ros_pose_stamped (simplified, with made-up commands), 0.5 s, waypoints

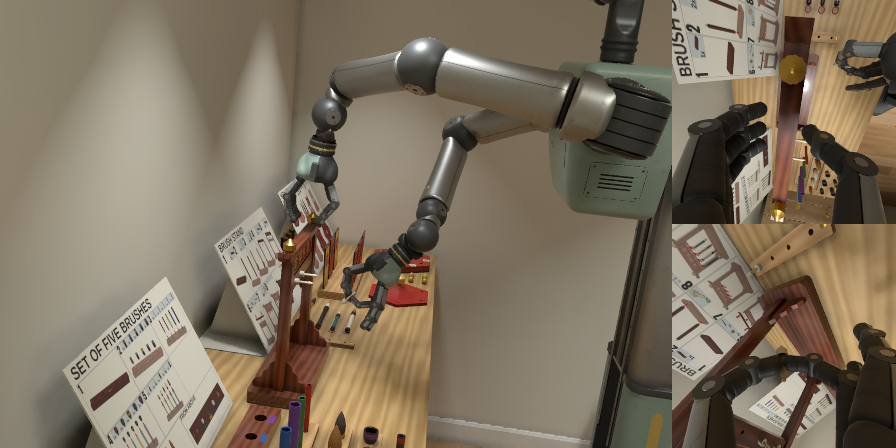R 535 -137 156, 67 20 -71, -71 43 -56, 0, tips 0 -11 128, 23 79 144, 0 7 130, -23 79 144. L 636 -70 364, 13 0 -99, -99 0 -13, 38, tips 0 29 145, 23 -27 147, 0 -27 147, -23 -27 147. Base. Camera 366 1404 743, 13 -96 -25, -98 -16 9
right_pose: {position: {x: 0.5349, y: -0.1366, z: 0.1563}, orientation: {x: -0.523, y: 0.764, z: -0.119, w: 0.360}}
right_gripper: {position: 0.0000}
right_thumb: {thumb_x: 0.0000, thumb_y: -0.0107, thumb_z: 0.1284}
right_index: {index_x: 0.0230, index_y: 0.0791, index_z: 0.1443}
right_middle: {middle_x: 0.0000, middle_y: 0.0068, middle_z: 0.1302}
right_ring: {ring_x: -0.0230, ring_y: 0.0788, ring_z: 0.1444}
left_pose: {position: {x: 0.6361, y: -0.0702, z: 0.3640}, orientation: {x: -0.707, y: 0.704, z: -0.046, w: 0.044}}
left_gripper: {position: 0.0383}
left_thumb: {thumb_x: 0.0000, thumb_y: 0.0289, thumb_z: 0.1448}
left_index: {index_x: 0.0230, index_y: -0.0266, index_z: 0.1465}
left_middle: {middle_x: 0.0000, middle_y: -0.0271, middle_z: 0.1469}
left_ring: {ring_x: -0.0230, ring_y: -0.0272, ring_z: 0.1469}
base: {forward: 0.0000, left: 0.0000, turn_left: 0.000}

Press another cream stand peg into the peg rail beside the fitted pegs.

right_pose: {position: {x: 0.5389, y: -0.0931, z: 0.2017}, orientation: {x: -0.502, y: 0.668, z: -0.230, w: 0.500}}
right_thumb: {thumb_x: 0.0000, thumb_y: -0.0058, thumb_z: 0.1256}
right_index: {index_x: 0.0230, index_y: 0.0781, index_z: 0.1453}
right_middle: {middle_x: 0.0000, middle_y: -0.0019, middle_z: 0.1254}
right_ring: {ring_x: -0.0230, ring_y: 0.0778, ring_z: 0.1454}
left_pose: {position: {x: 0.6358, y: -0.0700, z: 0.3641}, orientation: {x: -0.707, y: 0.705, z: -0.046, w: 0.045}}
left_gripper: {position: 0.0386}
left_thumb: {thumb_x: 0.0000, thumb_y: 0.0290, thumb_z: 0.1448}
left_index: {index_x: 0.0230, index_y: -0.0265, index_z: 0.1464}
left_middle: {middle_x: 0.0000, middle_y: -0.0274, middle_z: 0.1468}
left_ring: {ring_x: -0.0230, ring_y: -0.0273, ring_z: 0.1468}
base: {forward: 0.0000, left: -0.0001, turn_left: -0.001}
